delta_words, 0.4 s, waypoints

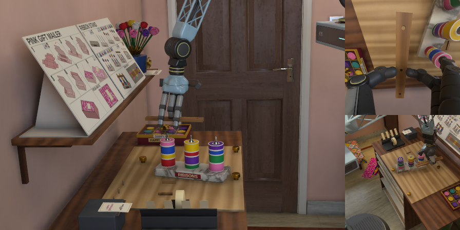R -16 488 1851, -10 99 0, -23 -2 -97, 20, tips 0 -25 159, 30 100 175, 0 18 160, -30 95 176. Camera 680, -1 25 97, 100 4 0

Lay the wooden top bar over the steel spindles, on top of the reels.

R right 36 up 8 near 105 cw 5 close 15t500510495i500499500m500486492r500500500
